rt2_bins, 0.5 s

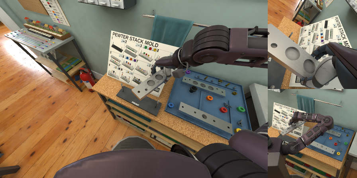R 388 -127 218, -1 -5 -100, 81 58 -4, 50, tips 12 9 104, 20 71 105, 5 72 105, -9 36 47, -18 35 43. Base. Camera 123 -5 511, 57 -2 -82, -3 -100 0

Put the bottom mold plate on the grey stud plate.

0 123 141 123 130 131 198 143 128 128 128 128 128 128 128 128 128 128 128 128 128 128 128 128 128 128
